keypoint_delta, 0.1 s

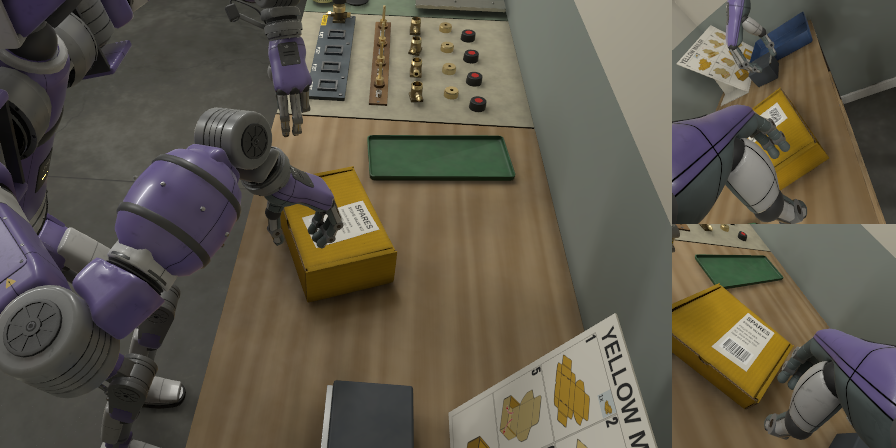R -53 637 609, -13 99 -5, 91 14 40, 40, tips 15 20 125, 21 75 125, 4 75 125, -13 75 122. L -86 641 908, -1 100 5, -27 -5 96, 60, tips 15 -9 124, 24 -85 125, 6 -85 125, -10 -40 66. Base. Camera 813, 1 71 70, 100 -1 0

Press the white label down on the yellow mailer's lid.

R501482465494499497503500500t500500500i500500500m500501500r500500500 L480482530497498505499500496t500500500i500499500m500500500r500499500 B500500500
